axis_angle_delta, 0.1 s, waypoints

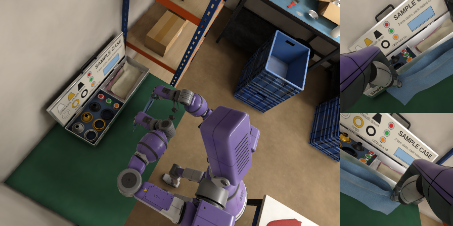R 477 -298 136, 25 -2 -97, 96 -9 25, 0, tips 15 41 124, 16 56 126, 7 45 63, -10 43 56. L 483 -122 138, 25 -2 -97, -97 8 -25, 0, tips 14 -42 126, 16 -56 127, 7 -45 63, -10 -43 56. Base. Camera 395 263 1175, -3 -45 -89, -87 -42 25

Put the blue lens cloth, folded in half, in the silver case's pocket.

right position: -0.1 -5.2 -0.3; rotation: 0.39 0.36 0.85 0.5; thumb: 0.4 2.9 -1.4; index: 0.6 -3.0 -1.5; middle: 0.0 0.0 0.0; ring: 0.0 -0.1 0.0
left position: -0.1 -5.1 -0.4; rotation: -0.66 -0.69 -0.30 0.1; thumb: 0.5 -3.4 -1.5; index: 0.6 3.4 -1.6; middle: 0.0 0.1 0.1; ring: 0.0 0.1 0.0
base: 0.0 0.0 0.0
